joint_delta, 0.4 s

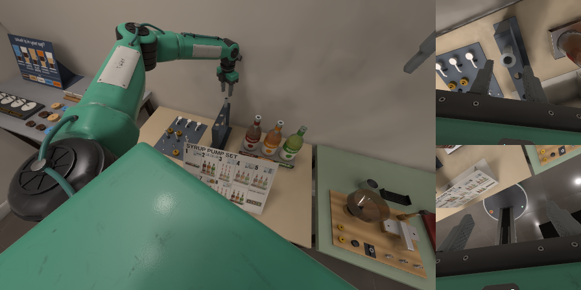R joints 136 33 -102 100 -50 97 -115, 486 -125 710, 0 0 -100, 0 -100 0, 110. L joints 95 43 -114 64 103 -73 3, 726 415 318, 1 -1 -100, -26 -97 1, 44. Torso joints 771. Base. Head 35 54. Camera 116 43 832, 47 33 -82, 57 -82 0

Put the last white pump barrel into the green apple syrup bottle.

L474496504491493520498500 B500500500
